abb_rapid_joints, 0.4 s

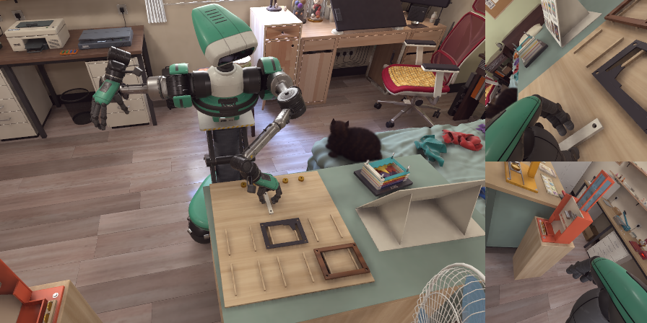R joints 131 102 -71 128 -100 115 -126, 327 -449 309, 0 0 -100, 76 -65 0, 96, tips 15 -12 123, 21 106 124, 4 106 125, -13 107 122, -28 104 102. L joints 110 5 -117 65 89 -102 145, 579 87 29, 0 1 -100, -1 -100 -1, 24, tips 15 -27 125, 24 -66 125, 6 -66 125, -10 -40 66, -22 -39 60. Torso joints 192. Base. Camera 1336 -154 925, -74 13 -66, 18 98 0
T_ROB_R: MoveAbsJ [131.1,101.8,-70.6,127.7,-100.0,115.0,-125.9], vmax, fine, tool0;
T_ROB_R: g_MoveTo 96.0;
T_ROB_R: Set_thumb [15.0,-12.1,123.1];
T_ROB_R: Set_index [21.1,105.7,124.2];
T_ROB_R: Set_middle [4.0,106.3,125.3];
T_ROB_R: Set_ring [-12.5,106.7,121.6];
T_ROB_R: Set_little [-28.1,104.4,102.2];
T_ROB_L: MoveAbsJ [110.3,4.7,-117.0,64.5,89.0,-101.9,145.0], vmax, fine, tool0;
T_ROB_L: g_MoveTo 24.0;
T_ROB_L: Set_thumb [14.9,-27.3,124.6];
T_ROB_L: Set_index [23.8,-66.4,125.0];
T_ROB_L: Set_middle [6.3,-66.0,125.1];
T_ROB_L: Set_ring [-10.0,-40.3,66.0];
T_ROB_L: Set_little [-21.6,-38.8,59.7];
Set_torso [191.9];
Set_base [0.0,0.0,0.0];

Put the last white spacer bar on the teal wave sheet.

T_ROB_R: Set_thumb [14.9,-12.0,123.1];
T_ROB_L: MoveAbsJ [109.7,4.5,-117.2,64.1,88.6,-101.6,145.1], vmax, fine, tool0;
T_ROB_L: g_MoveTo 22.2;
T_ROB_L: Set_thumb [15.0,-30.2,124.6];
T_ROB_L: Set_index [23.8,-64.5,125.0];
T_ROB_L: Set_middle [6.3,-63.5,125.1];
T_ROB_L: Set_little [-21.2,-39.2,59.4];
